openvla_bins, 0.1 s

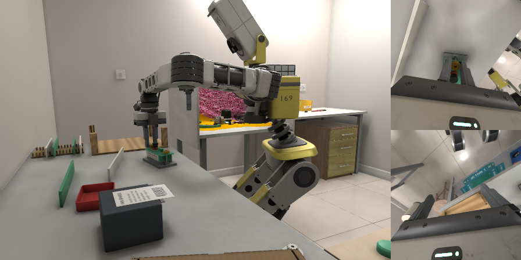R -30 -111 1295, 2 99 17, 0 17 -99, 110. L -166 50 1017, 2 99 17, 87 -10 48, 21. Base. Camera 1022, -2 -99 -17

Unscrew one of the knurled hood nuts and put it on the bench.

128 128 128 128 128 128 255 128 128 128 127 86 121 0 128 128 128
